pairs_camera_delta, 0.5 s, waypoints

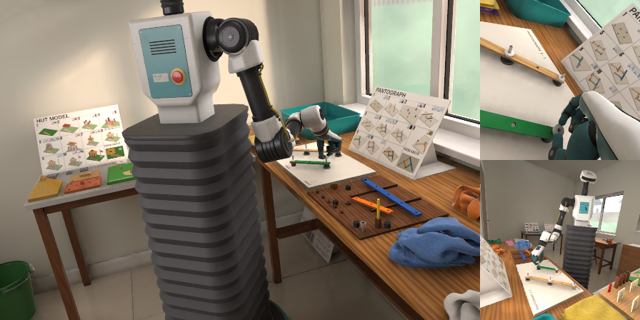R 345 -6 1612, 9 94 32, 70 -29 65, 6, tips 18 31 107, 19 61 108, 6 43 69, -10 41 61, -21 40 56. Base. Camera 634, -12 -93 -34

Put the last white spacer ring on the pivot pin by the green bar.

position x=+2 y=+16 z=+6 grip=-3 thumb thumb_x=+0 thumb_y=+1 thumb_z=-1 index index_x=+0 index_y=-3 index_z=-1 middle middle_x=+0 middle_y=+0 middle_z=+1 ring ring_x=+0 ring_y=+0 ring_z=+1 little little_x=+0 little_y=+0 little_z=+1 | base forward=+0 left=+0 turn_left=+0.0
